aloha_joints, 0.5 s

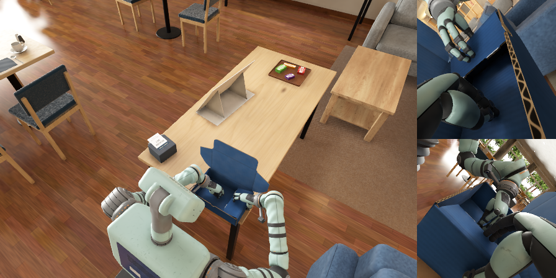R joints 40 34 -15 107 115 -103 -12, 457 -102 64, 0 22 -98, -1 98 22, 59, tips 13 5 104, 18 76 105, 4 77 105. L joints 32 19 -22 114 75 -92 6, 454 26 13, 8 -17 -98, -38 91 -18, 0, tips 12 -41 102, 18 -38 104, 5 -40 104. Torso joints 176. Base. Camera -91 -295 1195, 54 37 -76, 57 -82 -1
[0.565, 0.340, -0.388, 1.989, 1.311, -1.607, 0.104, 0.00, 0.012, -0.041, 0.102, 0.018, -0.038, 0.104, 0.005, -0.040, 0.104, 0.697, 0.594, -0.263, 1.873, 2.008, -1.799, -0.210, 0.73, 0.013, 0.005, 0.104, 0.018, 0.076, 0.105, 0.004, 0.077, 0.105, 0.176, 0.000, 0.000, 0.000]

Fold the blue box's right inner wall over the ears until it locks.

[0.558, 0.335, -0.390, 1.972, 1.304, -1.597, 0.084, 0.01, 0.016, -0.061, 0.090, 0.015, -0.023, 0.096, 0.004, -0.032, 0.100, 0.772, 0.641, -0.380, 1.880, 1.940, -1.855, -0.100, 0.51, 0.013, 0.017, 0.104, 0.018, 0.068, 0.105, 0.003, 0.072, 0.105, 0.176, 0.000, 0.000, 0.000]
